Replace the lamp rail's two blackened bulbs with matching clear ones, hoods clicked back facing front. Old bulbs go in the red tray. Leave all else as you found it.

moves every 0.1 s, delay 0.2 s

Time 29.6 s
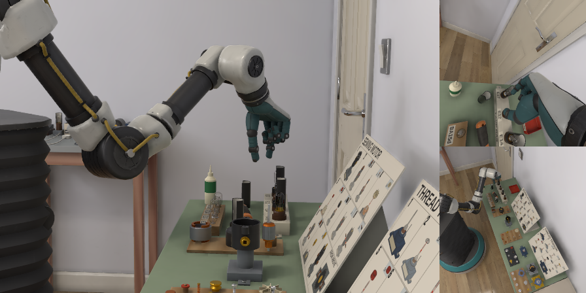C509 R525561592500600501565500576023t515520624i515573625m507544574r490540566l479539559e453551536

R510497491499516499500
R504498496500507500500
R500498499500502500500
hold
hold
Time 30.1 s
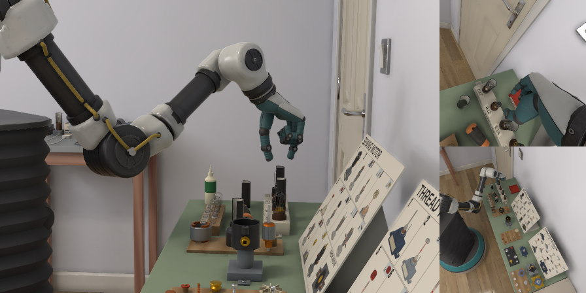C509 R533560586500600500588500547023t515520624i515573625m507544574r490540566l479539559e453550537

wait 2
Rt500499501i500502501
Rt500492502i501510502m499501512
Rt500481501i503520501m498513534
Rt500473499i507526499m498539547
Rt500475497i506520498m498557538
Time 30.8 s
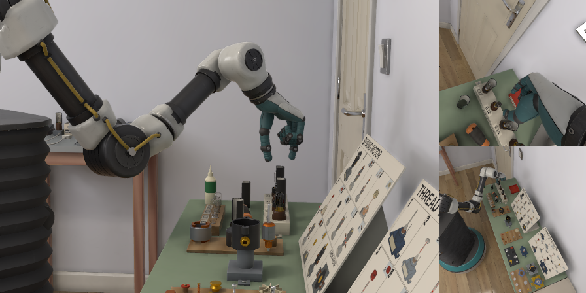C509 R533560585500600500588500547031t515516626i515580627m506543581r490540566l479539559e453550537

Ri506513497m502544519
Rm502527502
Rm502512499
hold
R499498500500501500500t500510501i500492501m500493500
